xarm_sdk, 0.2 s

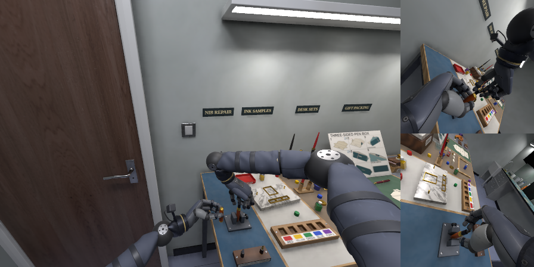R 533 -254 114, 0 -1 -100, -45 -89 0, 24, tips 15 27 125, 23 67 125, 6 66 125, -10 40 66, -21 39 59. L 519 -163 106, -30 -95 -5, -96 30 0, 12, tips 15 -32 124, 21 -59 125, 4 -59 125, -13 -58 121, -27 -55 109. Base. Camera 142 -17 592, 92 -17 -36, -18 -98 0
right.set_servo_cartesian([533.2, -253.7, 114.2, 179.8, -0.4, -26.6])
right.set_gripper_position(216)
right.move_thumb(15.0, 26.9, 124.5)
right.move_index(23.5, 66.6, 125.2)
right.move_middle(6.0, 66.1, 125.4)
right.move_ring(-10.1, 40.2, 65.8)
right.move_little(-21.4, 39.2, 59.5)
left.set_servo_cartesian([518.7, -162.8, 105.8, -179.2, -87.2, -108.0])
left.set_gripper_position(103)
left.move_thumb(14.9, -32.2, 124.3)
left.move_index(20.9, -58.7, 125.3)
left.move_middle(4.2, -59.1, 124.9)
left.move_ring(-12.5, -57.7, 121.4)
left.move_little(-27.1, -55.3, 109.5)
base.move(0.0, 0.0, 0.0)

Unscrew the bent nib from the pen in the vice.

right.set_servo_cartesian([533.7, -254.0, 112.7, 179.8, -0.3, -27.5])
right.set_gripper_position(217)
right.move_thumb(15.1, 26.9, 124.5)
right.move_middle(6.0, 66.3, 125.5)
right.move_ring(-10.3, 40.4, 65.7)
right.move_little(-21.1, 39.2, 59.3)
left.set_servo_cartesian([518.9, -162.7, 106.0, -178.8, -87.2, -108.4])
left.set_gripper_position(0)
left.move_thumb(16.4, -44.3, 120.4)
left.move_index(20.1, -51.4, 122.3)
left.move_middle(4.4, -55.1, 123.1)
left.move_ring(-12.6, -56.2, 120.9)
left.move_little(-27.0, -55.3, 109.5)
base.move(0.1, 0.0, 0.0)
